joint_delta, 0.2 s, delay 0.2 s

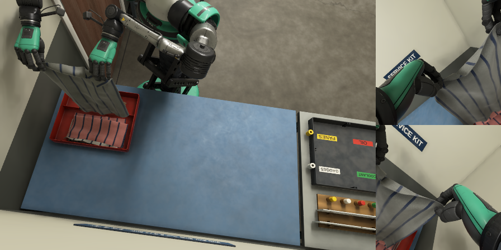R joints 102 50 -79 97 91 -45 8, 580 -77 1261, 32 29 -90, 66 62 43, 0, tips 14 44 121, 21 54 125, 4 56 124, -12 51 122, -28 53 109. L joints 128 34 -97 122 61 -104 103, 461 90 1254, 40 17 -90, -83 -35 -43, 0, tips 16 -45 122, 20 -57 125, 4 -57 124, -13 -52 122, -28 -54 109. Torso joints 327. Base. Camera 652 630 2083, -31 -19 -93, -67 74 7

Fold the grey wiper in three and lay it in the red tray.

R501531506532508495500500t503511495i499491496m500498499l500500500 L535473473515535500548500t503478489i500515494m500507497r500500500l500500500 T499 B500500500
